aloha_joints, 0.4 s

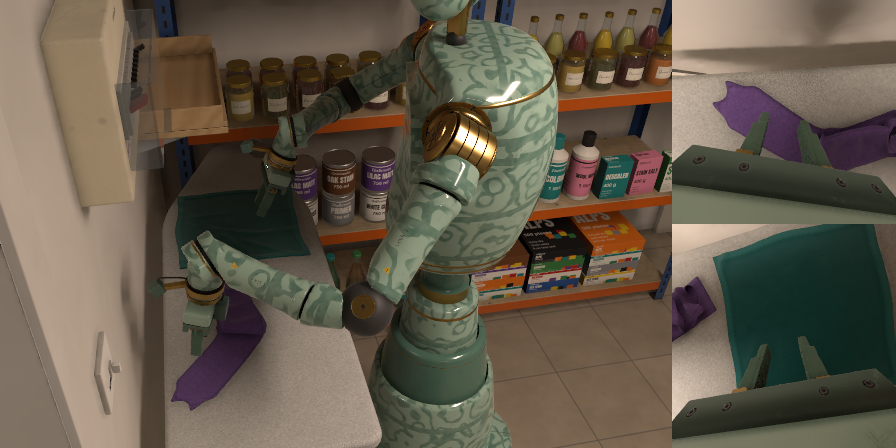R joints 48 30 -68 111 65 -102 86, 448 -87 955, 39 12 -91, 26 -96 -1, 40. L joints 34 40 -27 88 81 -112 54, 504 353 941, 17 -1 -99, -2 -100 0, 41. Torso joints 431. Base. Camera 203 1281 1893, 4 -81 -58, -100 -5 1
[0.598, 0.691, -0.471, 1.539, 1.407, -1.947, 0.947, 0.37, 0.840, 0.526, -1.191, 1.940, 1.138, -1.775, 1.507, 0.36, 0.431, 0.000, 0.000, 0.000]

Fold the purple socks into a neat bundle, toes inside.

[0.595, 0.776, -0.400, 1.382, 1.445, -1.828, 0.519, 0.37, 0.840, 0.526, -1.191, 1.940, 1.138, -1.775, 1.507, 0.36, 0.431, 0.000, 0.000, 0.000]
